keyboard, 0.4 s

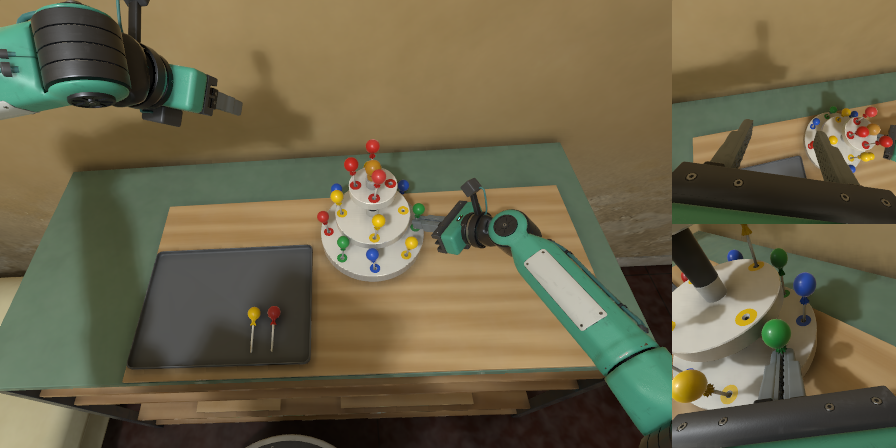R 137 702 460, -67 54 51, 63 6 77, 2. L -208 357 458, 21 76 61, 94 0 -33, 70. Base. Camera 763, -6 83 55, 100 7 0

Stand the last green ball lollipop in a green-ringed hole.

R> f1 x2
